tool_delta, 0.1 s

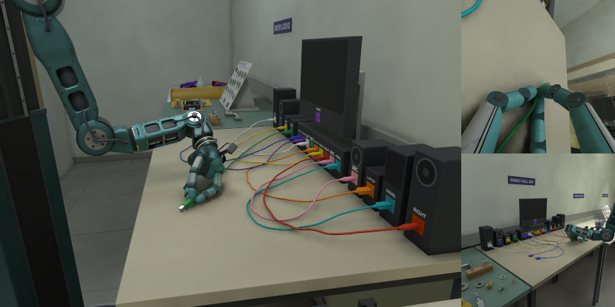R -97 342 741, -22 45 -86, -92 -39 4, 4, tips 0 -11 153, 10 6 154, -7 4 152. Base. Camera 1210, -1 30 95, 100 3 0

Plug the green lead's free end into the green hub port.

R501500499501500500497t500501500i488493494m499500500 B500500500
